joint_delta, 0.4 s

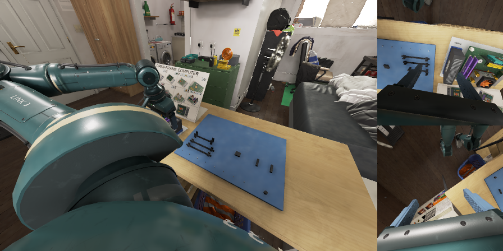R joints 113 67 -81 123 -65 109 -119, 328 -269 295, 1 1 -100, 0 100 1, 110. L joints 73 129 -70 138 96 -76 29, 221 462 177, 21 7 -98, -30 95 0, 85. Torso joints 380. Base. Head 57 40. Camera 75 71 497, 42 64 -64, 84 -54 0

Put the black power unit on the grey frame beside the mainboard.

L502509511521512494513500 B500500500
